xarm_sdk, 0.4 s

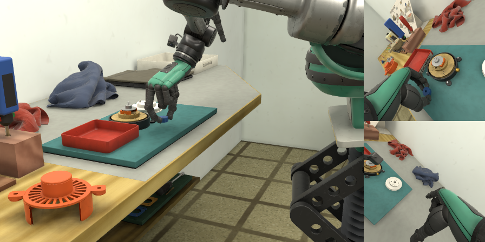R 429 -279 207, 0 0 -100, 100 0 0, 72, tips 15 -12 123, 16 105 124, 6 44 74, -10 40 67, -22 39 60. L 467 35 51, -1 1 -100, -69 -73 0, 18, tips 15 -29 124, 24 -62 125, 6 -62 125, -10 -43 56, -22 -42 51. Base. Camera 170 1009 339, 24 -93 -28, -97 -24 -2
right.set_servo_cartesian([428.7, -279.2, 207.1, -180.0, 0.0, 90.1])
right.set_gripper_position(636)
right.move_thumb(15.1, -12.3, 123.0)
right.move_index(15.6, 105.5, 123.8)
right.move_middle(5.9, 43.7, 74.4)
right.move_ring(-10.1, 39.8, 66.5)
right.move_little(-21.7, 39.2, 60.1)
left.set_servo_cartesian([466.6, 34.9, 50.8, 179.7, 0.8, -43.2])
left.set_gripper_position(157)
left.move_thumb(15.2, -29.1, 123.7)
left.move_index(24.0, -61.7, 125.3)
left.move_middle(5.9, -62.1, 125.1)
left.move_ring(-10.0, -43.3, 55.8)
left.move_little(-21.8, -41.8, 51.2)
base.move(0.0, 0.0, 0.0)

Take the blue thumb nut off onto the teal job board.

right.set_servo_cartesian([428.9, -279.4, 207.0, -180.0, 0.0, 90.1])
right.move_thumb(14.9, -12.0, 123.1)
right.move_index(15.7, 105.6, 124.2)
right.move_middle(5.9, 43.6, 74.3)
right.move_ring(-9.9, 40.4, 67.2)
right.move_little(-21.0, 39.2, 60.8)
left.set_servo_cartesian([464.9, 34.9, 29.9, 179.7, 0.8, -46.7])
left.set_gripper_position(27)
left.move_thumb(16.0, -40.2, 120.7)
left.move_index(22.2, -54.9, 123.4)
left.move_middle(5.8, -56.2, 122.7)
left.move_ring(-10.2, -43.5, 55.6)
left.move_little(-21.2, -41.0, 52.0)
base.move(0.0, 0.2, 0.0)
